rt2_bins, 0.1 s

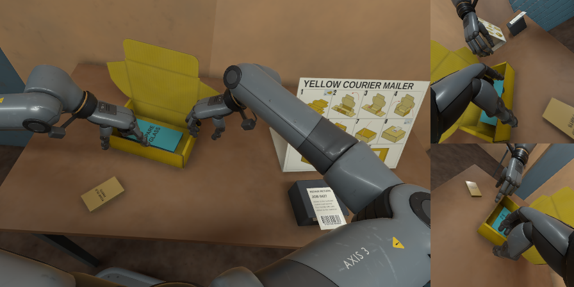R 535 -138 139, 0 0 -100, -3 100 0, 37, tips 17 20 123, 26 73 125, 6 74 125, -15 73 121. L 454 61 112, 1 -5 -100, -49 87 -5, 64, tips 17 9 123, 28 -100 125, 6 -44 75, -13 -41 67. Base. Camera 124 -216 654, 60 7 -80, 25 -96 11

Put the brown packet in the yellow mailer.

0 128 128 128 128 128 128 157 128 128 128 128 128 128 128 128 128 128 128 128 119 130 127 127 128 106 84 128 128 128 128 128 128 128 128 128 128 128 128 128 128 128
